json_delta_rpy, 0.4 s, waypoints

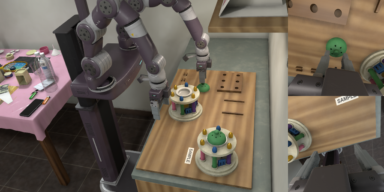R 342 -224 183, -1 0 -100, -12 -99 0, 94. L 453 178 83, 0 0 -100, -1 -100 0, 34. Base. Camera 673 -1109 944, -34 74 -58, 94 31 -14

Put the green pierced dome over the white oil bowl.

{"right": {"position": {"x": 0.0, "y": -0.1, "z": -0.1}}, "left": {"position": {"x": 0.0, "y": -1.0, "z": -21.8}}, "base": {"forward": 0.0, "left": 0.1, "turn_left": 0.0}}
